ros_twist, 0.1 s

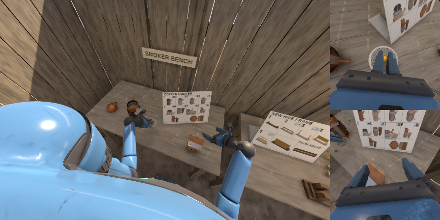R 511 -121 256, 53 55 -64, 72 -70 0, 94. L 501 323 125, 64 -30 -71, -42 -91 0, 14. Base. Head 23 52. Camera 99 29 904, 57 24 -79, 39 -92 0

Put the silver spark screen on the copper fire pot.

right_twist: {linear: {x: 0.000, y: 0.000, z: 0.000}, angular: {x: 0.00, y: 0.00, z: 0.00}}
right_gripper: {position: 0.094}
left_twist: {linear: {x: 0.068, y: 0.157, z: 0.219}, angular: {x: 0.00, y: 0.01, z: 0.48}}
left_gripper: {position: 0.000}
cmd_vel: {linear: {x: 0.000, y: 0.000}, angular: {z: 0.00}}
head: {pan: 0.00, tilt: 0.00}
